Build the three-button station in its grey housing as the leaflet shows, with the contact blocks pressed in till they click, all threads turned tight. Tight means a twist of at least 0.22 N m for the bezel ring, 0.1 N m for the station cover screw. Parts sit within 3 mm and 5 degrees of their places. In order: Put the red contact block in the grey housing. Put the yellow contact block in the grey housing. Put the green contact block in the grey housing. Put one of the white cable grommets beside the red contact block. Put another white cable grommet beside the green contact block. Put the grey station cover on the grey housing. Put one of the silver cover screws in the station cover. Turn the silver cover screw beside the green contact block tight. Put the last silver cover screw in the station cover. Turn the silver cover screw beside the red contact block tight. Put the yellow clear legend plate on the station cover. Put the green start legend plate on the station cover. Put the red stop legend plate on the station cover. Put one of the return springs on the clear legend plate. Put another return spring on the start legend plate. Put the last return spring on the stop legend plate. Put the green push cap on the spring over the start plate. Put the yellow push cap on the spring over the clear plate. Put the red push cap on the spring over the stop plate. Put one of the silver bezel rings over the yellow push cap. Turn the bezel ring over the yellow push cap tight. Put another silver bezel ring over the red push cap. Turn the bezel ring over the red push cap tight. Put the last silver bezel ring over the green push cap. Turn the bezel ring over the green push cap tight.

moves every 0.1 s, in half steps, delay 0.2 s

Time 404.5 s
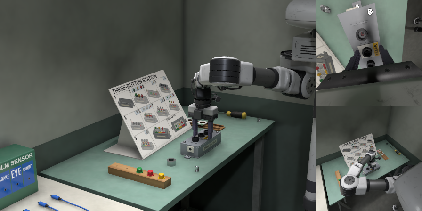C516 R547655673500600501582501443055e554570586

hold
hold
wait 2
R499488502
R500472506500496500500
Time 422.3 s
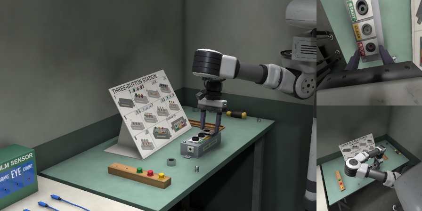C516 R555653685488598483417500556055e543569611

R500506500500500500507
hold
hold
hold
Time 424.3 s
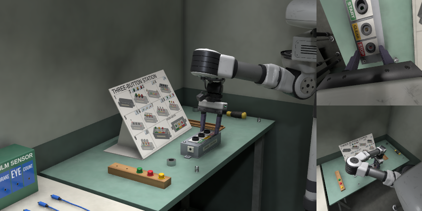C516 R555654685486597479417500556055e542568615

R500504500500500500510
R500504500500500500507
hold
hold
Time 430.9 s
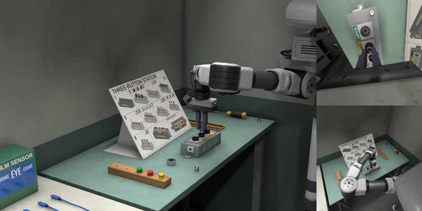C516 R546647674500600500417500556015e554574585

hold
R500504500
R500504500
R500504500
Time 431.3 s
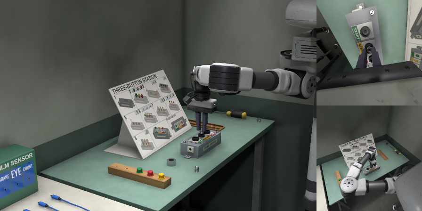C516 R546648674500600500417500556015e554574585

R498504499
hold
hold
hold
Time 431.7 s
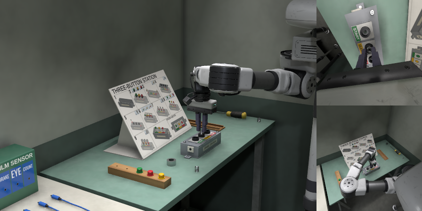C516 R546649674500600500417500556015e554575585

R502508501
R502516501
R502516501
R500510500501500498507
hold
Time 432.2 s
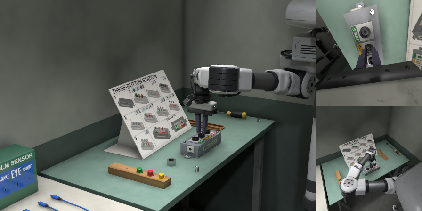C516 R546651674500600500417500556015e553576585

R498502499500500500500
hold
hold
hold
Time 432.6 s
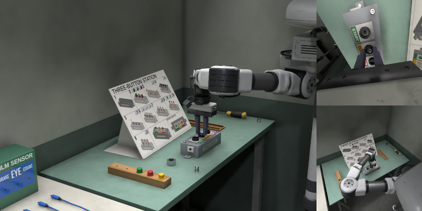C516 R546651674500600501417500556021e553576585

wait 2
R498488499
R498474496500500500512
R495464475499500502500
R491466448497500503500
R485478409493500505500
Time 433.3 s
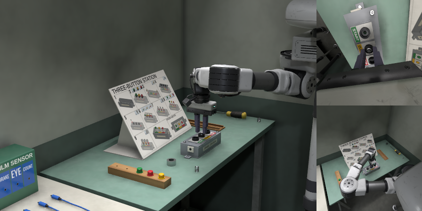C516 R545648673500600501418500557022e555574583

R479492380490500505500
R476500362489500507500e594490414
R475502356488500508500e601494418
R475510359488500508500
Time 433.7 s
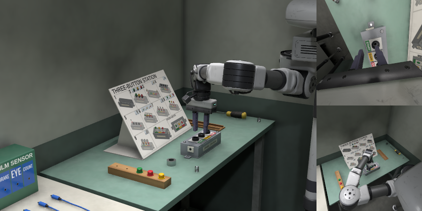C516 R542644654496600496418499557033e570570568

R478522368488500505500
R483548396490500505500
R488568430
R494562464496500502500
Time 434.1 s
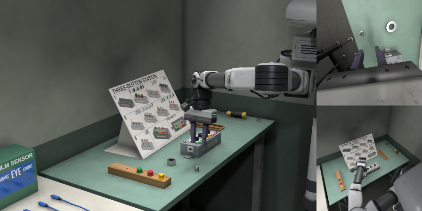C516 R537647626492599488418500557033e588571556

R498540487
R498518499
hold
hold
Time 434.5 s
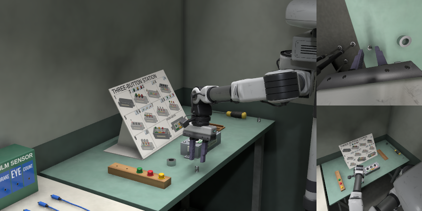C516 R536658619491598486418500557033e589575555

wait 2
R499508502
R499518502
R500524500
R500524500
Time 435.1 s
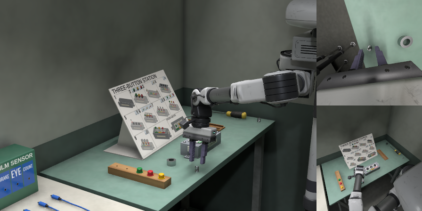C516 R536660619490598485418500557033e588576555

R500518500
R500510500
R500504500
hold
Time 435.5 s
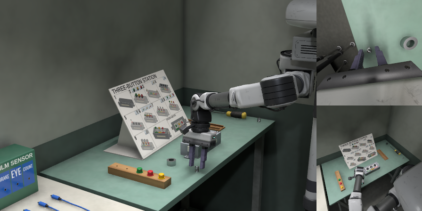C516 R536664619490598485417500556033e587578555

R500500500500500500479
hold
hold
hold
hold
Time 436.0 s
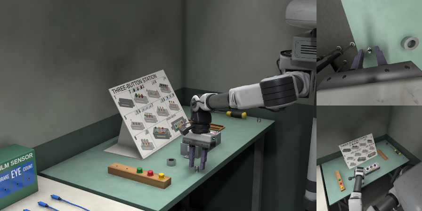C516 R536664619490598485417500556033e587578555

hold
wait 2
R502486501
R500466506
R500432521
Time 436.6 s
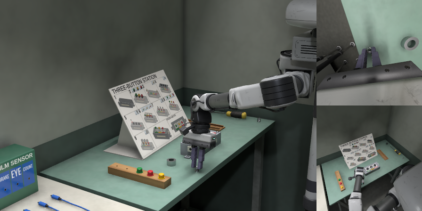C516 R536663619490598485417500556015e588577555

R501408543
R504412579
R508438611
R510468634502500501500
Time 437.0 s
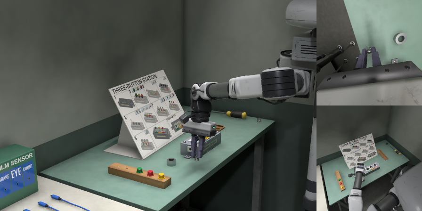C516 R536649625490598485417500556015e584569559

R508490636
R508498624
R507502606
R506508570
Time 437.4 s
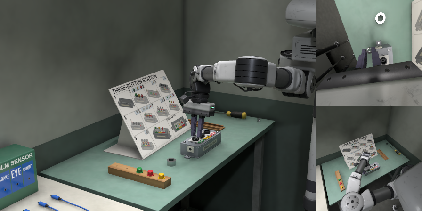C516 R538643651490598486418499557015e563567576

R503514537
R501518511
R500516503
hold
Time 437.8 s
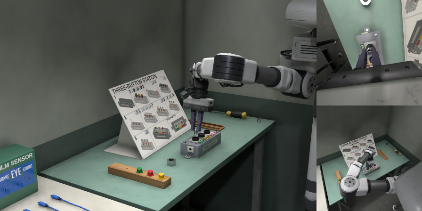C516 R539645664490598486417499556015e556568585

hold
hold
hold
hold
hold
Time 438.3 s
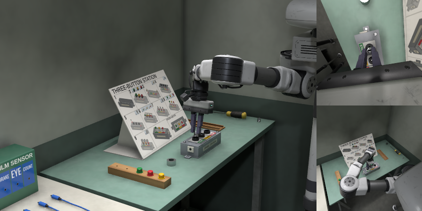C516 R539647664490599486417499556015e556568585

hold
R498504499
R498506499
R500506500
R500504500
R500504500
R500504500
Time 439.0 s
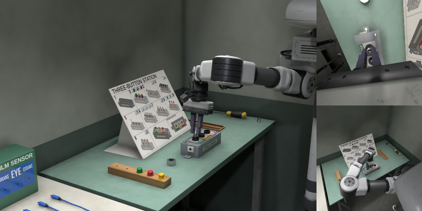C516 R539648664490599486417499556015e555569585

hold
R500502500
R500502500
hold
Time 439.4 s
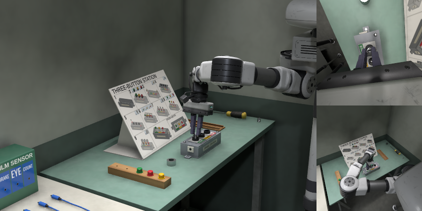C516 R539648664490599486417499556015e555569585

hold
hold
R500508500
R500514500
R502514501
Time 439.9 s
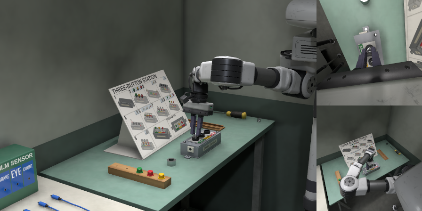C516 R539649664490599486417499556015e555570585

R500510500500500500507
hold
hold
hold
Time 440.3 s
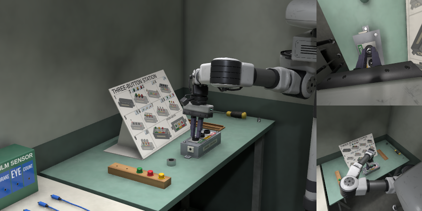C516 R539651664490599487417499556015e555571585

hold
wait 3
R499488502e500502500
R503474505
R516466519501502498500
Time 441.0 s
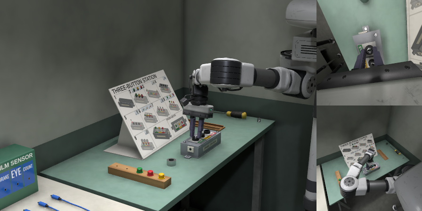C516 R539651664490599486417499556022e555571585

R533466536503506497512
R558478565504512495500
R578492587508514494500
R589500602509516492500
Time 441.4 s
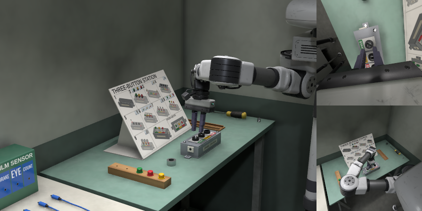C516 R543644669491599488419500559022e552569589

R594500606509516492500
R596500607508516494500
R598500607508518491500e462518620
R598500607508518491500e471522630
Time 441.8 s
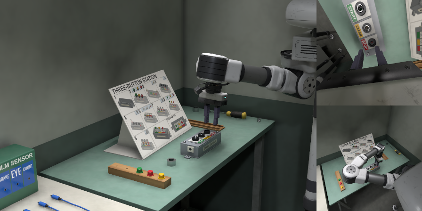C516 R561644690494600494426500567034e543570610

R596500607508518491500
R596500607508516491500
R596500607508516491500
R598502607508516491500
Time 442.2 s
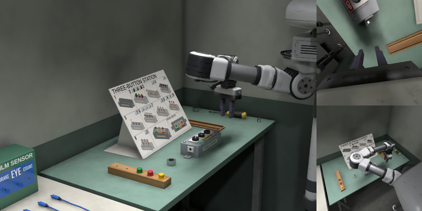C516 R581644712500600500435500576034e539574637

R598502607508518491500
R598500607509518489500e529526621
R597502605509516489500e540532620
R592512602506516490500
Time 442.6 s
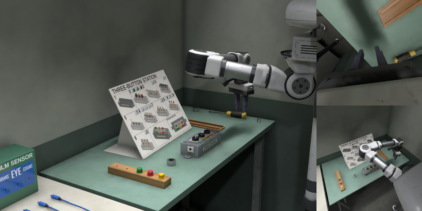C516 R601644734507600504445500583034e543577664

R585528595505516491500
R566552574505512494500
R544570550504508495500
R519562524
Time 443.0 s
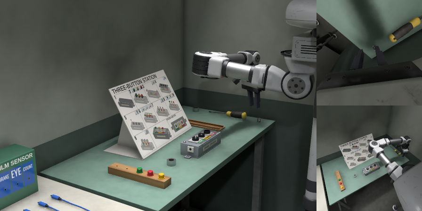C516 R620648754514599506455501589034e552584685

R505540510
R499516502
hold
hold
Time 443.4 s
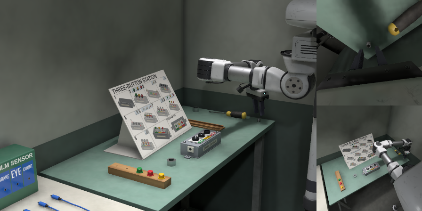C516 R624658759516599507457500590034e555589689

hold
hold
R500510497
R500518497
R500524497
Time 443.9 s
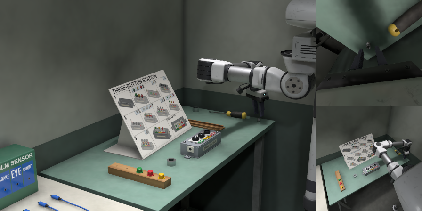C516 R624659759516599507457500590034e554589688

R500520500
R500516500
R500510500
hold
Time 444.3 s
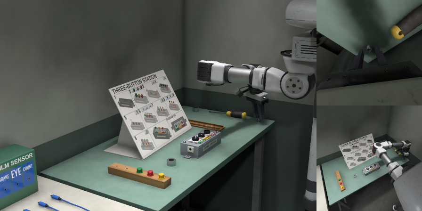C516 R624663758516599507457500590034e554592688

hold
R500500500500500500479
hold
hold
hold
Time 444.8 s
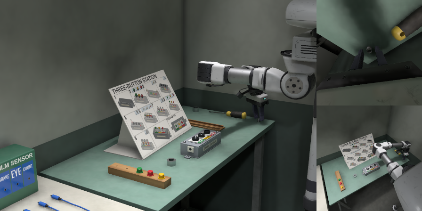C516 R624664758516599507457500590034e554592688

hold
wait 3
R498486499
R497466497
R485432487
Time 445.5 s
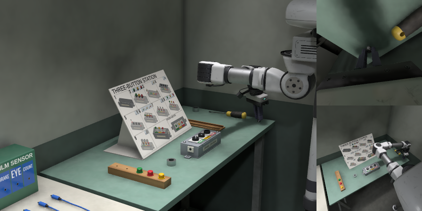C516 R624663758516599507457500590015e554591688

R471406470
R444412442
R424438420e447470398
R407470406e443488373
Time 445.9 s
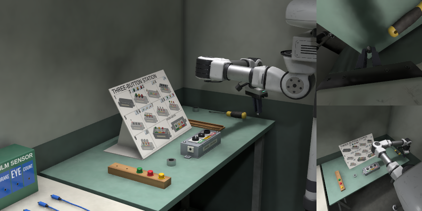C516 R620649754516598508457500590015e549583680

R404490400e449502362
R401500398
R401502398
R401500398
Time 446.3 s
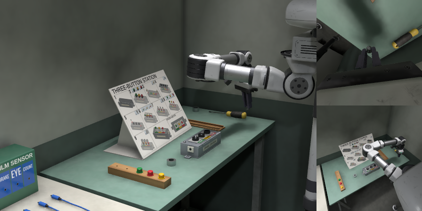C516 R601643735515598508457500590015e539582653

R401500398
R401500398e510510352
R402500399e521516355
R402500399
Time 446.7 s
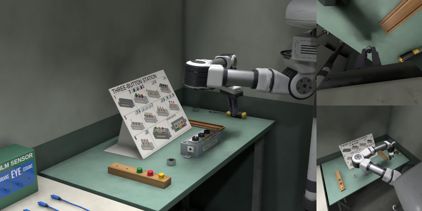C516 R581643714515599508457500590015e538582622

R404502400
R413502411
R429502426
R453508453
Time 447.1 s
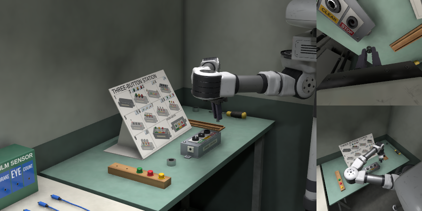C516 R561643693515599508457500590015e546584596

R477514475
R491518492
R497516497
hold
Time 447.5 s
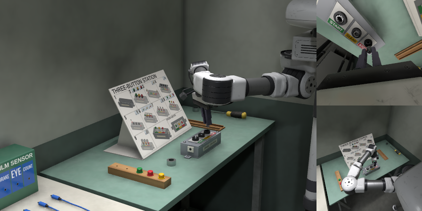C516 R553645684515599507457500590015e549585590

R500502500502500501500
hold
hold
hold
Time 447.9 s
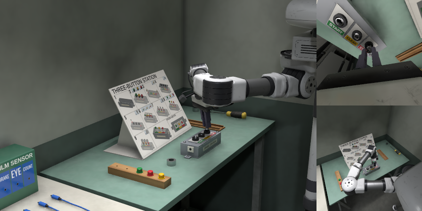C516 R552647684515599508457499590015e549586589

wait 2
R500504500
hold
R500506500
hold
